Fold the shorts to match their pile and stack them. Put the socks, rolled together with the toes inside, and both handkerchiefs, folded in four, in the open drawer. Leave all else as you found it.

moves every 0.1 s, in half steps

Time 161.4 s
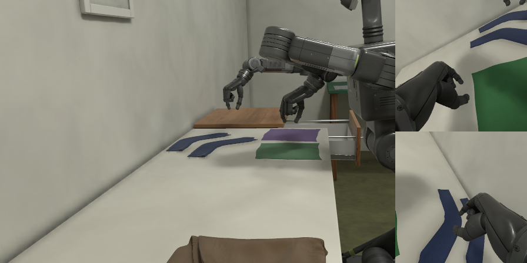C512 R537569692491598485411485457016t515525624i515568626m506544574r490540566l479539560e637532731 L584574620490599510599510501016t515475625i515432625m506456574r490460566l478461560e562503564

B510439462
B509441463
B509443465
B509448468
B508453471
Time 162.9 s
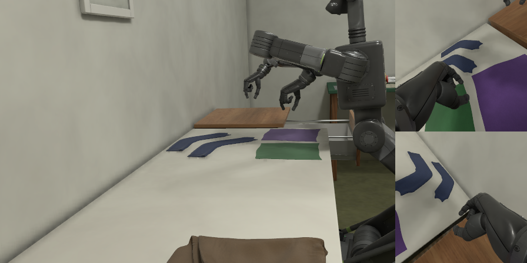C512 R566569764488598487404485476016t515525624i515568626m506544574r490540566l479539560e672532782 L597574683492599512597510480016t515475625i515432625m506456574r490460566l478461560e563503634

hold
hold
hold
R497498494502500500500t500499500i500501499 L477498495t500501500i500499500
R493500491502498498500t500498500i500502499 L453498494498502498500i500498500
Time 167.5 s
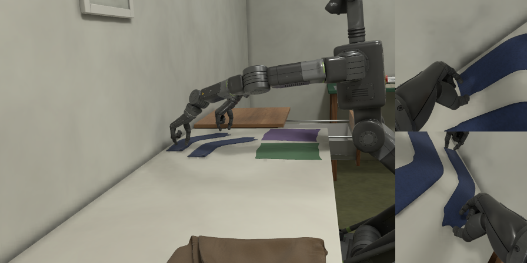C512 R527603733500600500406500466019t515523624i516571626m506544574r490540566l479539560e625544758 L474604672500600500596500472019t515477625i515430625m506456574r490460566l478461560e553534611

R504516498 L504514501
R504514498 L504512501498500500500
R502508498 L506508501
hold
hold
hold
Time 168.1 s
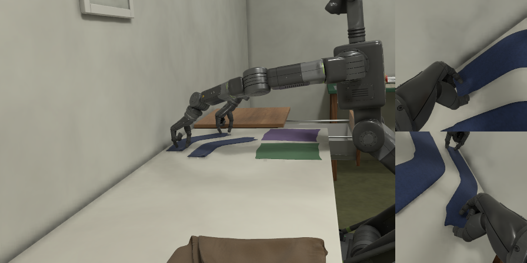C512 R527606733500600500406500466019t515523624i516571626m506544574r490540566l479539560e625546758 L474606672500600499596500472019t515477625i515430625m506456574r490460566l478461560e553536612

hold
R502498500
R502500500 L502500498
R502502500 L502502498
R502504500 L502502500
R504504500 L502502500
R504504498 L504502500
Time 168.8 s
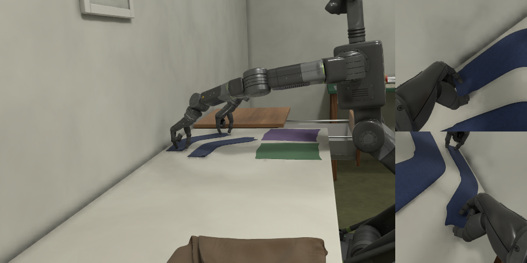C512 R527608733500600500406500466019t515523624i516571626m506544574r490540566l479539560e625547758 L474607672500600500596500472019t515477625i515430625m506456574r490460566l478461560e553537613

R502502500 L504502500
R502504500 L504504500
R502504500 L504504500
R502506498i499500500 L504504500
L504506500
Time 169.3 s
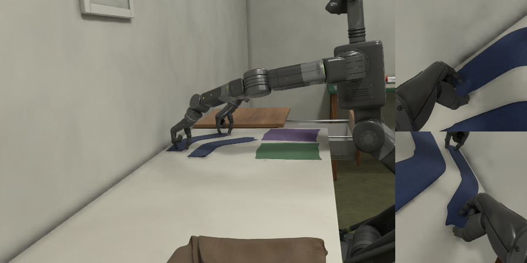C512 R527608733499600500406500466019t515523624i515570625m506544574r490540566l479539560e625547757 L474608672500600500596500472019t515477625i515430625m506456574r490460566l478461560e553537613

R504506500
R504506500500500498500
hold
hold
R502506500t500504500i500495500 L502504500t500494500i500505500
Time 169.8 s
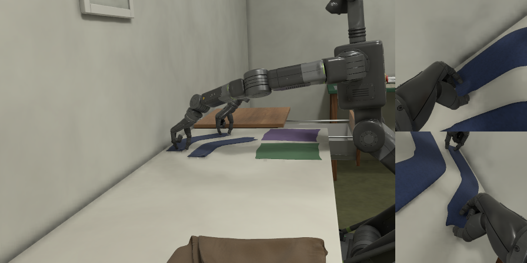C512 R527608732499600500406499466019t515523624i515570625m506544574r490540566l479539560e624548757 L474608672500600500596500472018t515477625i515430625m506456574r490460566l478461560e553537613

R500506500 L500504500
R500506498t500504500i500495500 L498504500t500494500
R500506498t500503500i501495500 L500504500500500498500t500495500i500505500
R500506498t500503500i501495500 L500504500t500496500i500505500
R500506498t500503500i501495500 L500506500t500495500i501505500
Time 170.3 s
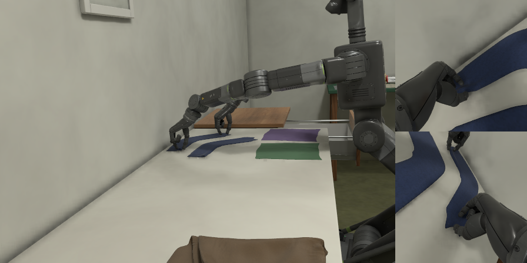C512 R525608732499600500406499466010t515529624i515563625m506544574r490540566l479539560e623548756 L473608673500600500596500472007t515468625i515437625m506456574r490460566l478461560e554538615

R500506498t500503500i500495500 L498506500t500495500i501505500
R500506498t500504500i500495500 L498504500t500495500i501505500
R500506498i500495500 L500504500t500495500i500505500
R500506498t500504500i501495500 L500506500t500495500i500505500
R500506498t500504500i501495500 L500506500t500495500i501505500
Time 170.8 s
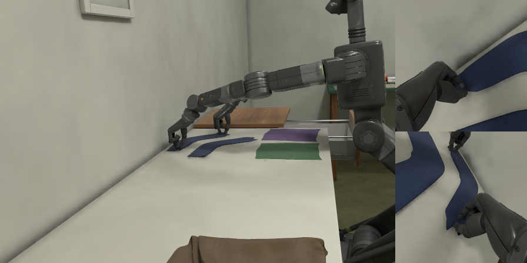C512 R524608731499600500406499466001t515533624i516556626m506544574r490540566l479539560e622548755 L471608673500600500596500472000t515462625i516444626m506456574r490460566l478461560e555540618

R500506498t500504500i501495500 L500504500t500494500i501505500
R500506498t500504500i501495499 L500506500t500493500i501505500
Rt500504500i501495499 Lt500492499i501506499
Rt500504500i501495499 L504506500t500496498i501506498
R504506500t499505500 Lt500486496i501509497
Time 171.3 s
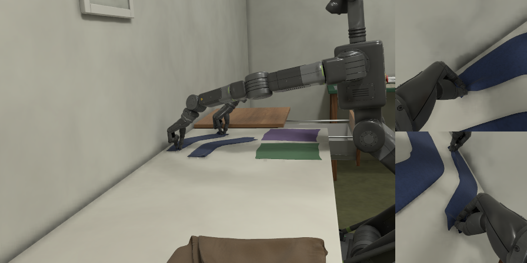C512 R523608731499600500406499466000t515537625i517551625m506544574r490540566l479539560e621548754 L471608673500600500596500472000t515461626i517446626m506456574r490460566l478461560e555541621

Rt499506500 Lt502472490i503522491m500500497r500500498l501499498
Rt500506500i500497499 Lt504459482i506533483r500500497
Rt500507499 Lt505456479i507537479m500500497l501500497
R502508500t500508499 Li506537478m500500497r500500497l501500498
Rt501515494i502487495m500500499r500500499l500500499 Lm500500497r500500497l500500498
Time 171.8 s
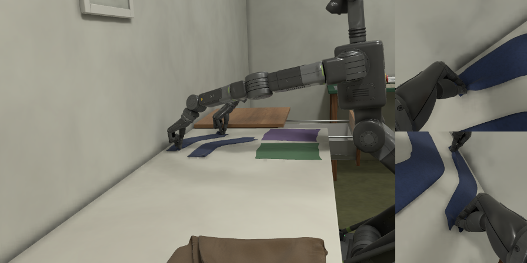C512 R523608731500600500406500466000t514540626i517550625m506544574r490540566l479539560e621548753 L471608673500600500596500472000t515458626i517446626m506456570r490460563l479460556e555541621

R502502500t503527487i505475487m500500497r500500497l500500497 L504500498t505458479m500500497l500500498
R502494498t505539479i508464477 L506490497m500500497r500500497l500500498
R501482496t506539481m500500497r500500497 L507480495m500500497l500499498
R503472496t508538481m500500497r500500497l501501498 L507472495m500500497r500499497l500499498
R505468495t511531484i506474482m500500497l501501498 L509468495m500500497l500499498
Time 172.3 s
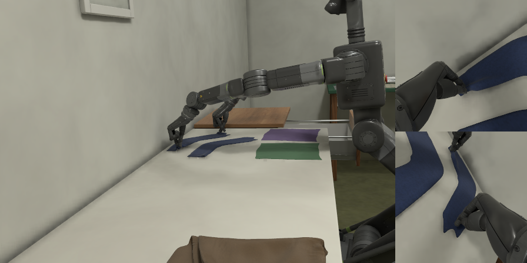C512 R523605731500600500406500466000t508553621i520535618m506545570r490540562l479540556e621546754 L471605673500600500596500472000t515458626i517446626m506456566r490460559l479459553e554538617

R503472496t511525486i504482487m500500497r500500497l501501498 L510470497m500500497r500499498l500499498
R501474496m500500497r500500497l500500498 L508472497r500499498
R501474496t511523486i504484489m500500497l500500498 L508474497m500499498l500499499
R502478498m500500497r500501497l500500498 L506480497r499499499
Rm500500497l500501498 L506488499r499499499
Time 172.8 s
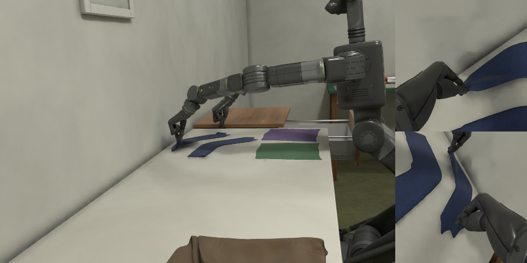C512 R523599730500600500406500466000t508556619i519536619m506547568r490540558l479540553e622543755 L473599672500600500596500472000t515458626i517446626m506455563r490458556l478458551e553533613

Rt509517490i503486491m500500497r500501498l500501498 L504494500
Rt506486505i498516506r500501499 Lr500499499
Ri498516507m500497500r500501502l500500502
Rt506494503i500509504m500496502r500500504l501499504
Rt506496502i500508503m500497502
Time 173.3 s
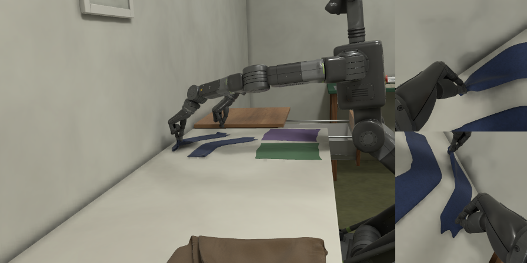C512 R523599730500600500406500466000t508550620i519541622m506544568r490541560l479540554e622543755 L473599672501600500596499472000t515458626i517446626m506455563r490457556l478458551e553533613

Rt504495502i500510504
Rt504482505i500523507m500496509
Rt502465507i502545508m499510538r500500501
Rt497448503i504556501m499539553r500500502l500500502
Rt503452498i506541497m500557546r499501503l500500503
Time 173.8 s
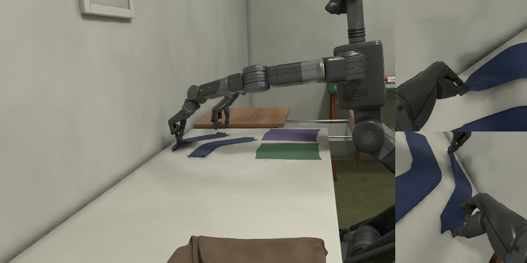C512 R523599730500600500406500466051t508510627i522590628m505562615r490541562l479540556e622543755 L473599672501600500596499472000t515458626i517446626m506455563r490457556l478458551e553533613

Rm501548521r499500503
Rt506484497i502510497m501525504
Rm501515499l500499501
Rr500499501
Rl500499501
